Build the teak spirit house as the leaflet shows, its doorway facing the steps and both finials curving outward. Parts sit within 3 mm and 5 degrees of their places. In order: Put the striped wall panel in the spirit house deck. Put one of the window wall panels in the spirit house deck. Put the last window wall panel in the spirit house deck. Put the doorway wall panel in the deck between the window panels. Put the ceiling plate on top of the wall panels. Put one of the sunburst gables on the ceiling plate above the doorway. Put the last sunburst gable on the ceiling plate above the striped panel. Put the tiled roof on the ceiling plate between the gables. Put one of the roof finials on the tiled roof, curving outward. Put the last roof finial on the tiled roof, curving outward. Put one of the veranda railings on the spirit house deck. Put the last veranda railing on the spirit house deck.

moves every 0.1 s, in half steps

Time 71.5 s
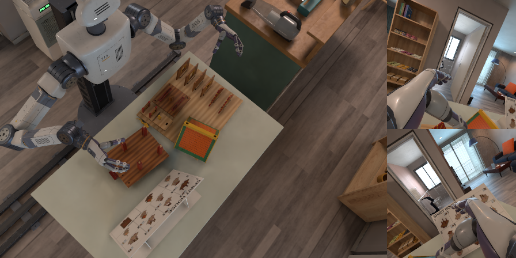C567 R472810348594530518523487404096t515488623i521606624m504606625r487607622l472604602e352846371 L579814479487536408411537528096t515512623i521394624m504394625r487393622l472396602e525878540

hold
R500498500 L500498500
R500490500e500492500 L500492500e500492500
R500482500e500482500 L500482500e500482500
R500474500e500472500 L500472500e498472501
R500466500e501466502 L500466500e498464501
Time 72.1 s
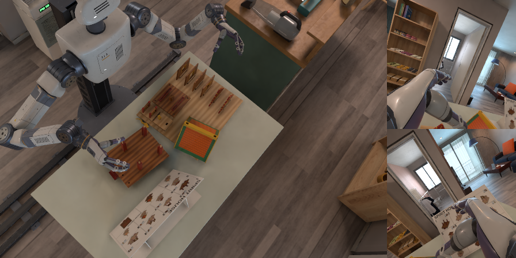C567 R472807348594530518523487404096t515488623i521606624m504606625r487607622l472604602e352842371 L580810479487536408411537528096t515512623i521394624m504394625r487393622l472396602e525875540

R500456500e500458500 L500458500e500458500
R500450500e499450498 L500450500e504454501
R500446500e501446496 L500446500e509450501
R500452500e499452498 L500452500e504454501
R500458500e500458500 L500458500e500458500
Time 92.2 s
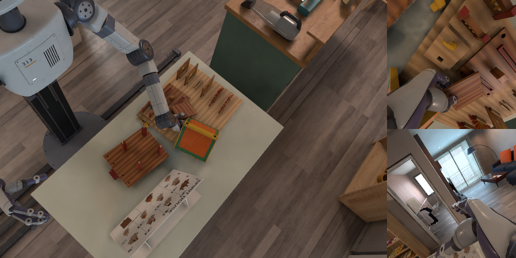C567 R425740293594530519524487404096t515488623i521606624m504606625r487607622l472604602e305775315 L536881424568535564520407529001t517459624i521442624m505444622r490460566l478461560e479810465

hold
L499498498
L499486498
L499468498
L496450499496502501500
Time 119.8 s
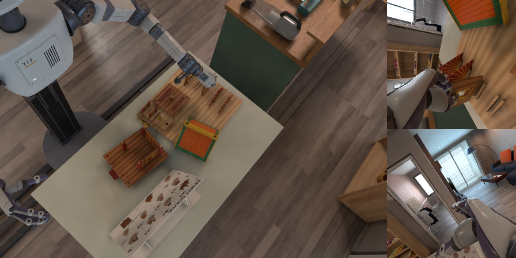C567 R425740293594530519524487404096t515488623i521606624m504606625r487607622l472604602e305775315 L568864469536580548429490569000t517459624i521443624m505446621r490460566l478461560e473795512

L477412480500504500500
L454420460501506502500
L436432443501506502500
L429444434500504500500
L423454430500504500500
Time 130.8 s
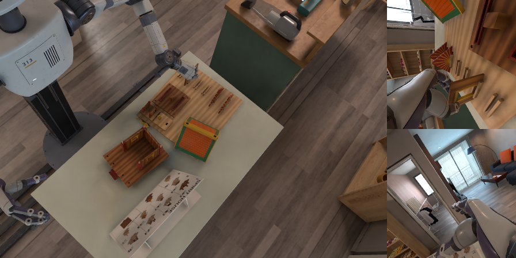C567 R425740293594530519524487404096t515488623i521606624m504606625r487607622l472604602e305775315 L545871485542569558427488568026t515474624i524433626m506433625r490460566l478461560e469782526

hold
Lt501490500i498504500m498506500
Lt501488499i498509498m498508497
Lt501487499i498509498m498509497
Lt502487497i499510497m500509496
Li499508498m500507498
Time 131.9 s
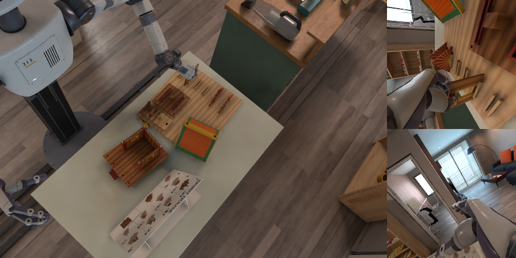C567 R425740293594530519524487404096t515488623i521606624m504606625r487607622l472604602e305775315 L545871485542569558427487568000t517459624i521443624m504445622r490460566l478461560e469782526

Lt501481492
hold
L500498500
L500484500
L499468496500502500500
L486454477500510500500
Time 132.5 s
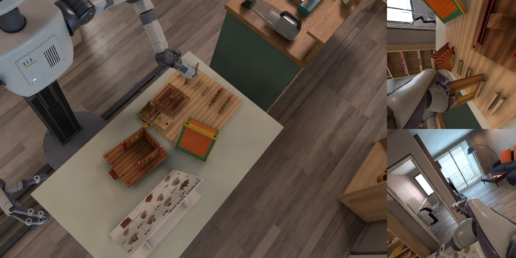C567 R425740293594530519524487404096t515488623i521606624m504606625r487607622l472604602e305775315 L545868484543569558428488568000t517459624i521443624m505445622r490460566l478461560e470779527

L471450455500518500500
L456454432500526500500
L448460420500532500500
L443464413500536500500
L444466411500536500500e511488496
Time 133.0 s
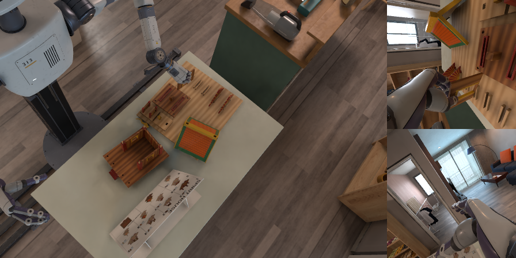C567 R425740293594530519524487404096t515488623i521606624m504606625r487607622l472604602e305775315 L534856467556569546446488583000t517459624i521443624m505446622r490460566l478461560e473771529

L444466411500536500500
L445466412500536500500
L446466414500536500500
L445466412498538501500
L445466412498538501500
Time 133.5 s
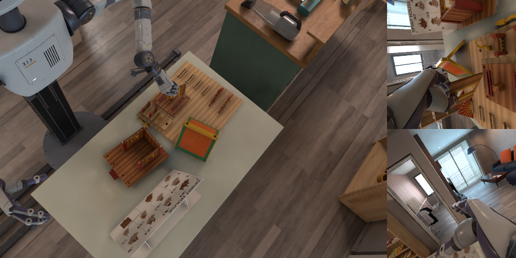C567 R425740293594530519524487404096t515488623i521606624m504606625r487607622l472604602e305775315 L520847443568569526476488596000t517459624i521443624m505446622r490460566l478461560e475772527

L445466412500536500500
L445464412501536502500
L445464412501536502500
L448466414498536501500
L447466412498536501500
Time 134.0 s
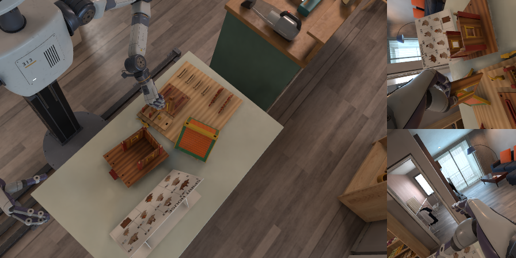C567 R425740293594530519524487404096t515488623i521606624m504606625r487607622l472604602e305775315 L506838419572569502509487599000t517459624i521443624m505446621r490460566l478461560e477780521

L448466414500536500500
L447464412500538500500
L448464414498536501500
L447464412498536501500
L448466414501536502500
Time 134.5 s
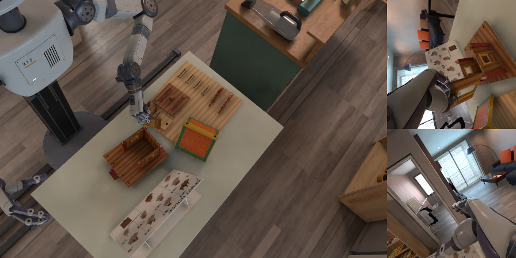C567 R425740293594530519524487404096t515488623i521606624m504606625r487607622l472604602e305775315 L492829395569569479540487591000t517459624i521443624m505446621r490460566l478461560e483790507

L449466411501538502500
L450466413500536500500
L450468413498536501500
L454480420498538501500
L460498433500538500500
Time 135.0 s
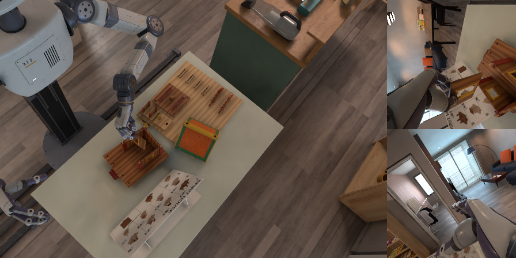C567 R425740293594530519524487404096t515488623i521606624m504606625r487607622l472604602e305775315 L478821371558569457568487572000t517459624i521443624m505446621r490460566l478461560e490795485

L477532459500534500500
L491558484499526503500
L500560500499518503500
L501544504500510500500
L501522502
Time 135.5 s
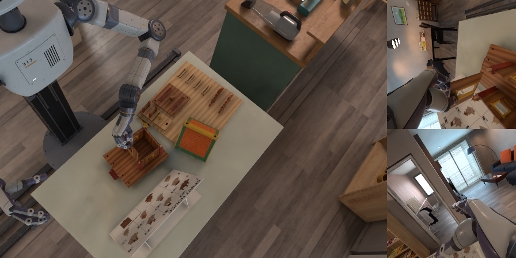C567 R425740293594530519524486404096t515488623i521606624m504606625r487607622l472604602e305775315 L475832366548569446582487556000t517459624i521443624m505446621r490460566l478461560e491794482

hold
L499502498
hold
hold
L502500499503500501500
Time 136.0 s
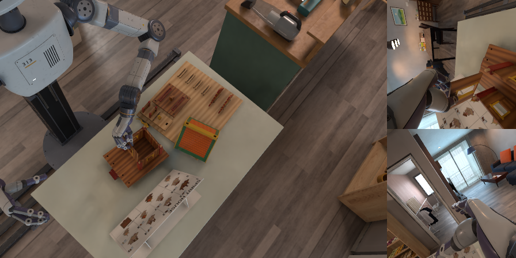C567 R425740293594530519524487404096t515488623i521606624m504606625r487607622l472604602e305775315 L474833365548569446582487556000t517459624i521443624m505446621r490460566l478461560e491795482

L502502499506500500500
L501502497508498499500
L501502496510498499500
L503502495510498499500
L501504497509498501500
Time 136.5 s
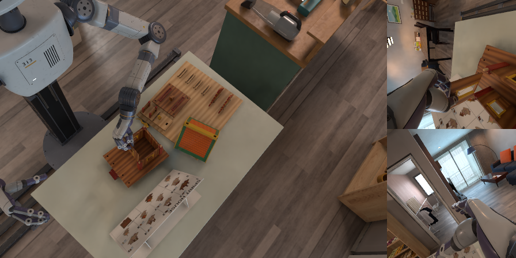C567 R425740293594530519524487404096t515488623i521606624m504606625r487607622l472604602e305775315 L475834365549573452581483556000t517459624i521443624m505446621r490460566l478461560e492795478

L502508499
L502510499502500499500
L500512500502500499500
L499510498
L499510498
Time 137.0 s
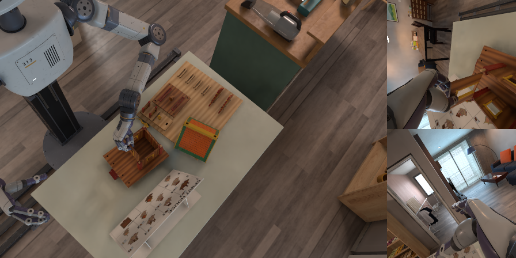C567 R425740293594530519524487404096t515488623i521606624m504606625r487607622l472604602e305775315 L475837365549575454581482556000t517459624i521443624m505446621r490460566l478461560e492795477

L500508500
L502506499
L502506499
L500508500
L498510501497500499500
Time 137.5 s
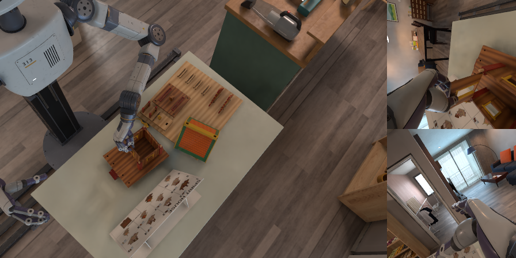C567 R425740293594530519524487404096t515488623i521606624m504606625r487607622l472604602e305775315 L476839365549574454581482556000t517459624i521443624m505446621r490460566l478461560e491796477

L497510503494500495500
L494508506494500494500
L495504506
hold
hold
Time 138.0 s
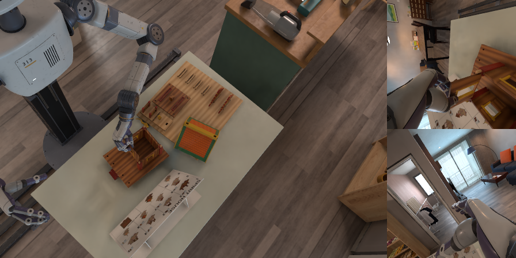C567 R425740293594530519524486404096t515488623i521606624m504606625r487607622l472604602e305775315 L475840365551571452580481556000t517459624i521443624m505446621r490460566l478461560e490797479

hold
hold
L500514500
L498530501499500498500
L498546501
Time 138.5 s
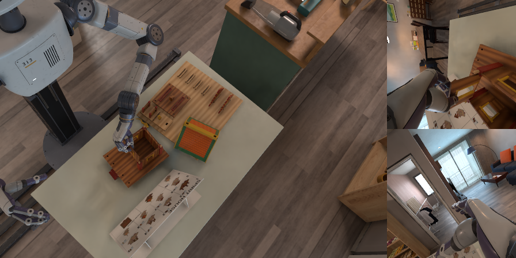C567 R425740293594530519524487404096t515488623i521606624m504606625r487607622l472604602e305775315 L475843365551571452580481557000t517459624i521443624m505446621r490460566l478461560e489798479

L498554501
L501558502
L501558502
L500552500
L500546500
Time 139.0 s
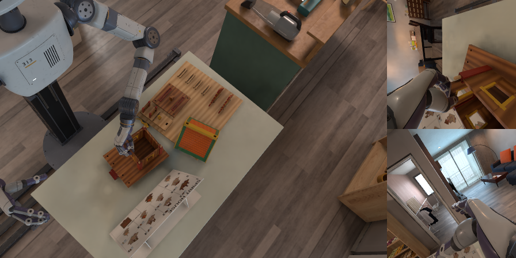C567 R425740293594530519524487404096t515488623i521606624m504606625r487607622l472604602e305775315 L475858365551571452580480556000t517459624i521443624m505446621r490460566l478461560e485802479

L500534500
L500522500
L500510500
hold
hold
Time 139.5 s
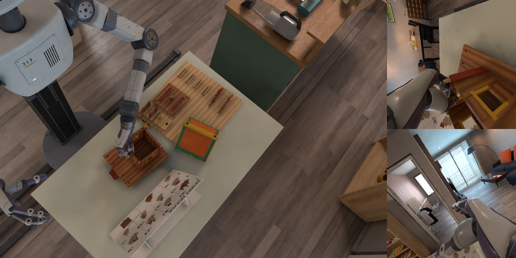C567 R425740293594530519524487404096t515488623i521606624m504606625r487607622l472604602e305775315 L475863365551571451580481556001t517460624i521442624m505446621r490460566l478461560e484804479

Lt500490496i500505498m500504498
Lt501500500i500501500m500501500
Lt500502500i500498500m500498500
Lt500504500i500496500m500496500
Lt499514500i500488501m500487502
Lt498519500i501483501m500482503
Lt498514500i502489501m501487503
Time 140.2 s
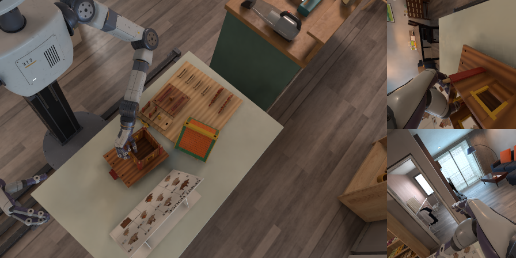C567 R425740293594530519524487404096t515488623i521606624m504606625r487607622l472604602e305775315 L475863366551571452580480556032t516476625i522428625m505430624r490460566l478461560e484804479

Li502496500
hold
Lm500499500
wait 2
L497492503
L492476507
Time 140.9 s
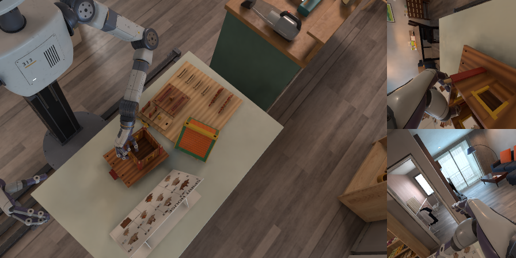C567 R425740293594530519524487404096t515488623i521606624m504606625r487607622l472604602e305775315 L474862366551571452580480556038t515480624i524427625m506427625r490460566l478461560e484804479

L488456510498496501500
L487440512498490501500
L493438519499482503500
L507454527499472503500
L521472540496464501500
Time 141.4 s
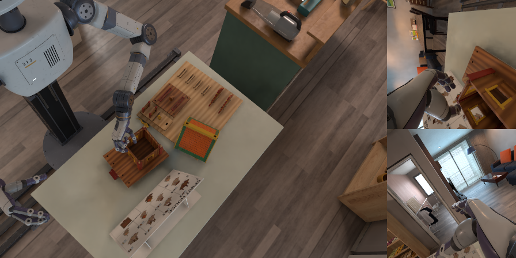C567 R425740293594530519524487404096t515488623i521606624m504606625r487607622l472604602e305775315 L474848371557571459571483569038t515480624i524427625m506427625r490460566l478461560e482804485

L528484550496462501500
L533490557496460501500
L534494561496460499500
L534498563497460499500
L536498560497462499500
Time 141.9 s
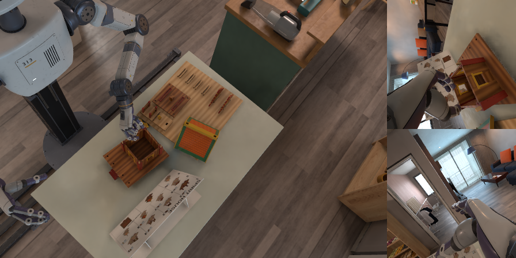C567 R425740293594530519524487404096t515488623i521606624m504606625r487607622l472604602e305775315 L483846387568570479542486590038t515480624i524427625m506427625r490460566l478461560e472806498

L535498558496462499500
L535500558496462501500
L535504558496460501500
L535510558497460499500
L535514558497460499500
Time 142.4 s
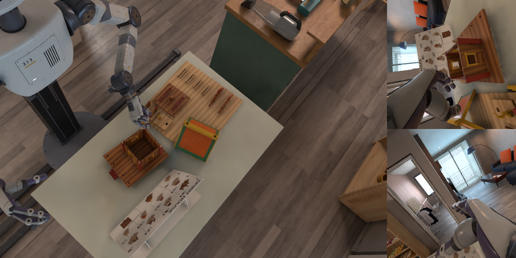C567 R425740293594530519524487404096t515488623i521606624m504606625r487607622l472604602e305775315 L493847404571570501508490599038t515480624i524427625m506427625r490460566l478461560e463806508

L535516556497462499500
L534522554497462497500
L532526555497462497500
L531530553497462499500
L533534552497462499500
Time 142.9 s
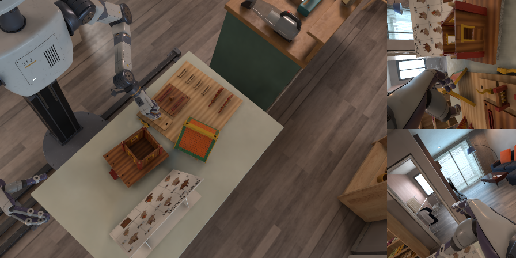C567 R425740293594530519524487404096t515488623i521606624m504606625r487607622l472604602e305775315 L501854419567570523474493596038t515480624i524427625m506427625r490460566l478461560e453808512

L533536552497460497500
L533538552497460497500
L533538550499462496500
L533540550499462496500
L533538550497462497500
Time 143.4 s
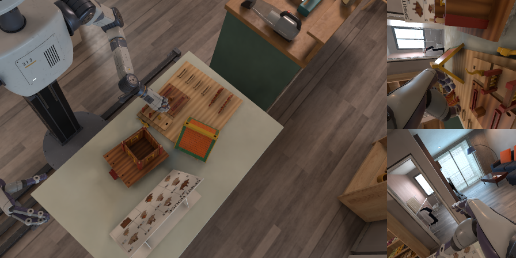C567 R425740293594530519524487404096t515488623i521606624m504606625r487607622l472604602e305775315 L510864434557569544442497581038t515480624i524427625m506427625r490460566l478461560e443813510

L533538552497462497500
L533538550497462497500e487516479
L532536547497466497500e493516477
L527534538497474499500e493512479
L519532528500482500500e495508485
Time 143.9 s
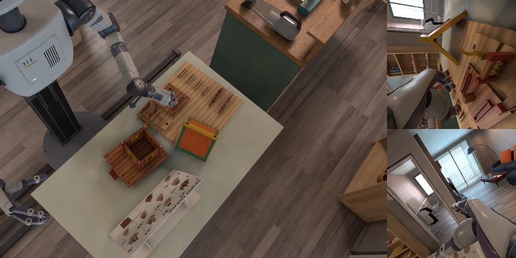C567 R425740293594530519524487404096t515488623i521606624m504606625r487607622l472604602e305775315 L517873446544570557421500561038t515480624i524427625m506427625r490460566l478461560e439817504

L509522516
L504510507
L501502502
hold
hold
L503510503
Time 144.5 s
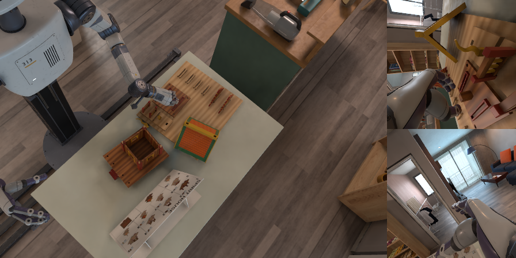C567 R425740293594530519524487404096t515488623i521606624m504606625r487607622l472604602e305775315 L518876447542569558419500559038t515480624i524427625m506427625r490460566l478461560e439818503

L506522506499498498500
L507530508
L507532510
L507528510
L507524508
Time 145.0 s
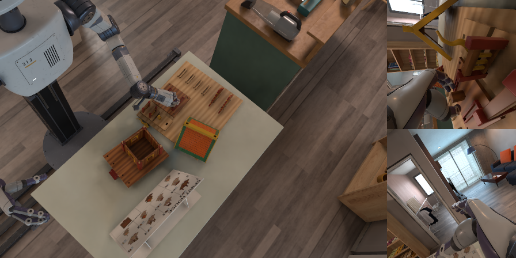C567 R425740293594530519524487404096t515488623i521606624m504606625r487607622l472604602e305775315 L520883450542569559419500558038t515480624i524427625m506427625r490460566l478461560e439818502

L503514503
hold
hold
hold
Lt501490501i498504501m498505501
hold
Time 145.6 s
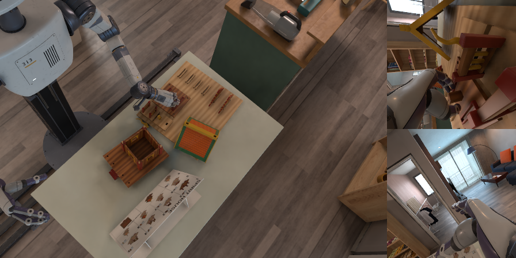C567 R425740293594530519524487404096t515488623i521606624m504606625r487607622l472604602e305775315 L520884450543569558419500559032t516475625i522428626m505429626r490460566l478461560e439819501

Lt501489500i499504500m498505501
Lt501490499i500504500m499505501
Lt501491499i500504501m500505501
Lt501485497i500504500m500506500
Lt501483495i500504500m500507499
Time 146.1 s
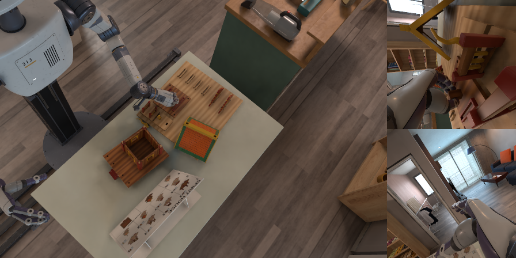C567 R425740293594530519524487404096t515488623i521606624m504606625r487607622l472604602e305775315 L520884450542569558419500559016t517465625i522433627m503434628r490460566l478461560e439819502

Li499505500
Lt500487496i499505500m501508498
Lt499488496
Lt498489496
Lt497490496
L501498502
L500484500500502500500
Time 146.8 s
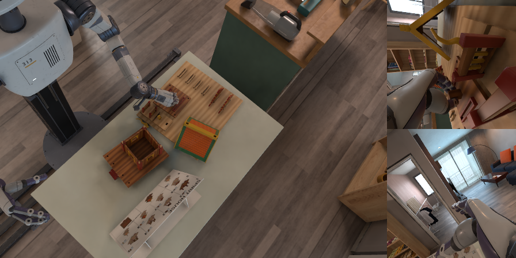C567 R425740293594530519524487404096t515488623i521606624m504606625r487607622l472604602e305775315 L520884450543569558419500559016t515464625i521434627m504434628r490460566l478461560e439819502

L500466500500504500500
L499444503500514500500
L499428503500524500500
L496422499500532500500e529444573
L494424495500536500500
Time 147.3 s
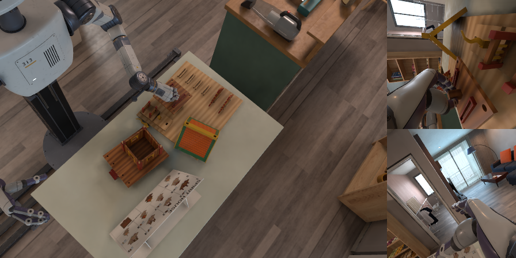C567 R425740293594530519524487404096t515488623i521606624m504606625r487607622l472604602e305775315 L520869450551569551429500571015t515464624i521434628m504434628r490460566l478461560e442811513

L489432485500538500500
L483440474500538500500
L477446461500538500500
L474452452500538500500
L472456446500538500500
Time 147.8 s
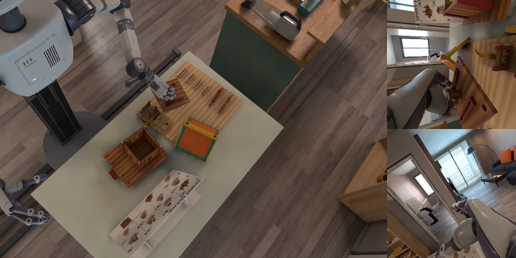C567 R425740293594530519524487404096t515488623i521606624m504606625r487607622l472604602e305775315 L516854441566569530458500591015t515464624i521434627m504434628r490460566l478461560e451797525

L471458442500538500500
L471460442501538502500
L471462440501538502500
L471464440498538501500
L470468438498538501500
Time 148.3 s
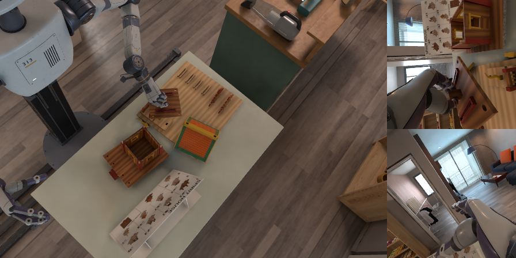C567 R425740293594530519524487404096t515488623i521606624m504606625r487607622l472604602e305775315 L508844425572569506492500600015t515464624i521434628m504434628r490460566l478461560e462789525

L470472438500538500500
L472478438500538500500
L471484436500538500500
L471488436498538501500
L469494434498538501500
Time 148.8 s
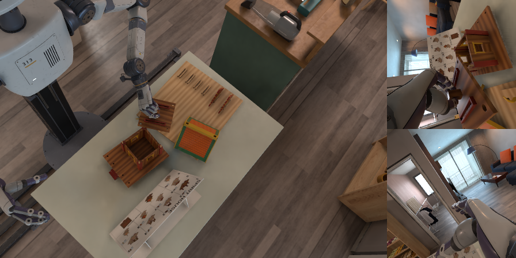C567 R425740293594530519524487404096t515488623i521606624m504606625r487607622l472604602e305775315 L500838407570569482526500597015t515464624i521434628m504434628r490460566l478461560e473787519

L469498434500538500500
L468504432501538502500
L470508432499538503500
L469510430498538501500
L470510432500538500500
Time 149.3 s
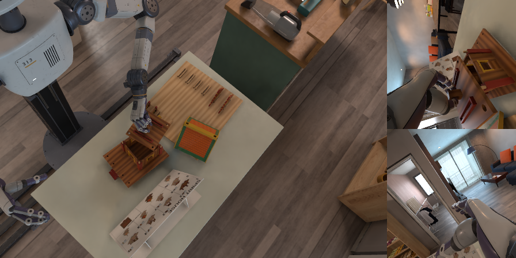C567 R425740293594530519524487404096t515488623i521606624m504606625r487607622l472604602e305775315 L492840389559569459557500582015t515464624i521434628m504434628r490460566l478461560e484788507

L471512436500536500500
L476514445501530502500
L484520461501522502500
L491520478498514501500
L495514491
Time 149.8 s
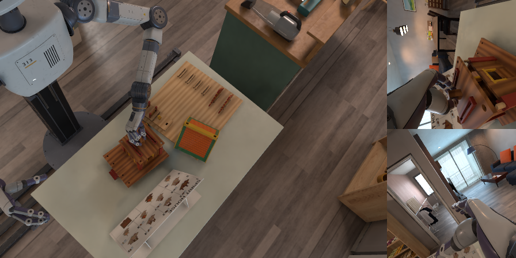C567 R425740293594530519524487404096t515488623i521606624m504606625r487607622l472604602e305775315 L486844375548569446575500566015t515464624i521434628m504434628r490460566l478461560e493786494

hold
L498500501
hold
hold
L501500502501502502500
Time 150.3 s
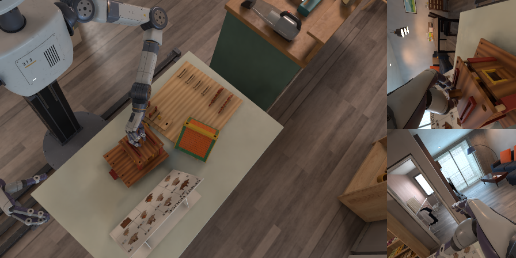C567 R425740293594530519524487404096t515488623i521606624m504606625r487607622l472604602e305775315 L486845375548569446575500566015t515464624i521434628m504434628r490460566l478461560e493787493

L501502504499504503500
L503502503497504503500
L503504503497504505500
L503502503
L503502503499504503500
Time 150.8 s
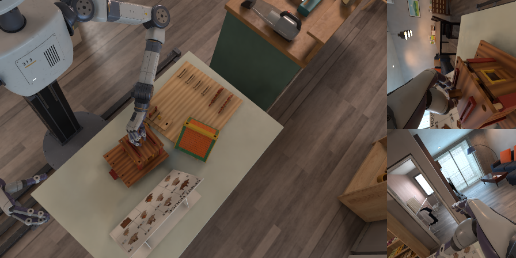C567 R425740293594530519524487404096t515488623i521606624m504606625r487607622l472604602e305775315 L486846376544570443577503564015t515464624i521434628m504434628r490460566l478461560e495783493

L501506504
L503508501498502501500
L500512500
L500512500
L500510500
